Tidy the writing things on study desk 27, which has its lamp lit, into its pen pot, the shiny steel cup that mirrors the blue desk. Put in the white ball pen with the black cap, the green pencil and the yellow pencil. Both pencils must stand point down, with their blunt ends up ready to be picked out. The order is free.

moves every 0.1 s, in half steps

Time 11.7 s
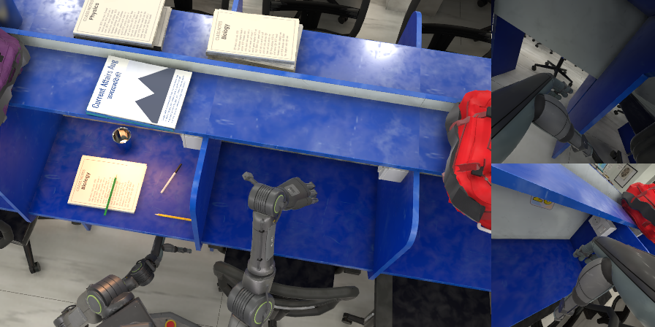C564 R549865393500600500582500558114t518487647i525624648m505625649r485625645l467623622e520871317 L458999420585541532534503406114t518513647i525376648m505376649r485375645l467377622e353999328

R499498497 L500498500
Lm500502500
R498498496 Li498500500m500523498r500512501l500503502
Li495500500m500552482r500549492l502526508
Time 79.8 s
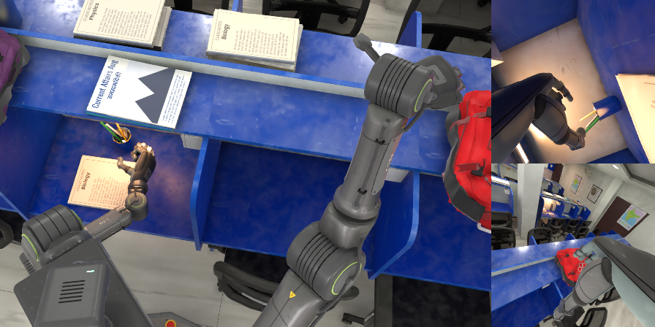C564 R585699380502598519587489548114t518487647i525624648m505625649r485625645l467623622e544716307 L418917459436525573426504433046t518488645i518400647m508449588r488452579l475454571e369879350

Li500496502
Lt502502501
hold
Lt498501500
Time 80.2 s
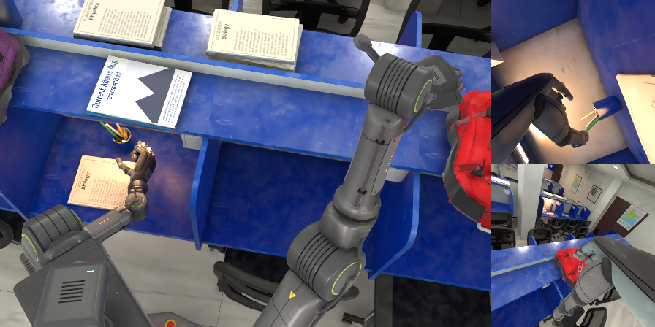C564 R585699380502598519587489548114t518487647i525624648m505625649r485625645l467623622e544716307 L418916459436525573426504433052t520492648i518396649m508449588r488452579l475454571e369879350

hold
hold
hold
hold
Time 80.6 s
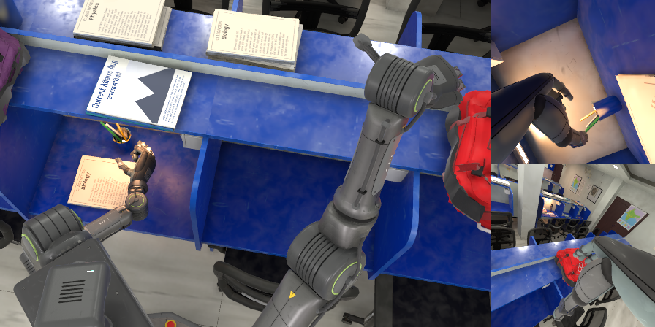C564 R585699380502598519587489548114t518487647i525624648m505625649r485625645l467623622e544716307 L418916459436525573426504433053t518493648i518396649m508449588r488452579l475454571e369879350

hold
hold
hold
hold
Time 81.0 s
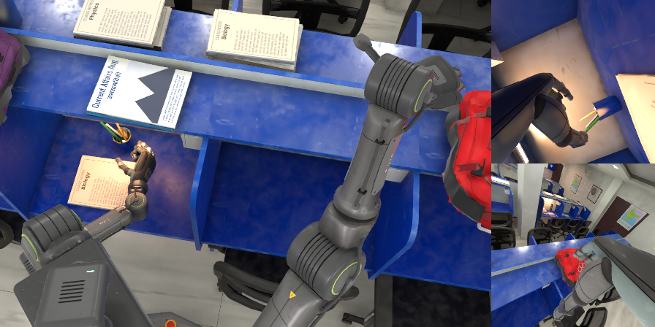C564 R585699380502598519587489548114t518487647i525624648m505625649r485625645l467623622e544716307 L418916459436525573426504433053t518493648i518396649m508449588r488452579l475454571e369879350

done
